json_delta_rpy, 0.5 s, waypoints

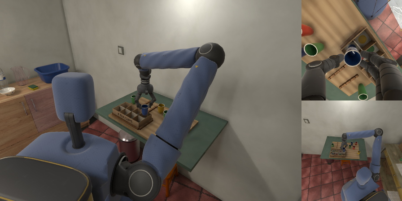R 702 -73 155, 0 0 -100, -31 95 0, 44, tips 0 -33 176, 15 34 178, -15 34 178. Camera -330 -344 803, 85 19 -49, 23 -97 2

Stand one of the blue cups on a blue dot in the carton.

{"arm": {"position": {"x": 1.3, "y": -0.2, "z": -49.4}, "rotation": {"roll": 0.0, "pitch": 0.1, "yaw": -0.1}, "grip": 0.20, "thumb": {"thumb_x": 0.0, "thumb_y": 11.3, "thumb_z": -3.2}, "index": {"index_x": 0.0, "index_y": -8.5, "index_z": -1.7}, "middle": {"middle_x": 0.0, "middle_y": -9.9, "middle_z": -2.0}}}
